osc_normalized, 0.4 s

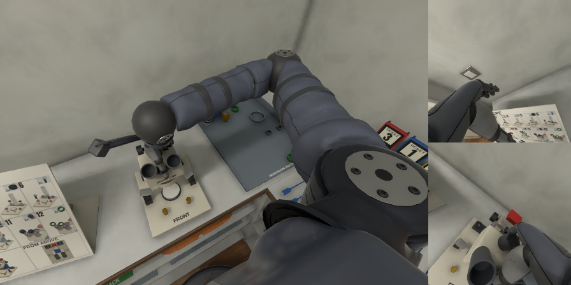R 431 -128 202, -15 2 -99, 96 -22 -15, 82, tips 15 -1 125, 24 98 127, 6 94 126, -10 43 56, -22 42 51. L 551 200 443, 0 0 -100, -100 0 0, 96, tips 15 12 123, 21 -106 124, 4 -106 125, -13 -107 122, -28 -104 102. Base. Head -40 50. Camera 109 -50 644, 49 -41 -77, -64 -76 0

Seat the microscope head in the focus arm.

[-0.001, 0.000, -0.061, 0.000, 0.000, 0.000, -0.39, 0.000, 0.000, 0.000, 0.000, 0.000, 0.000, 0.000, 0.000, 0.000, 0.000, 0.000, 0.000, 0.000, 0.000, 0.000, 0.000, 0.000, 0.000, 0.000, 0.000, 0.000, -1.00, 0.000, 0.000, 0.000, 0.000, 0.000, 0.000, 0.000, 0.000, 0.000, 0.000, 0.000, 0.000, 0.000, 0.000, 0.000, 0.000, 0.000, 0.000, 0.000, 0.000]
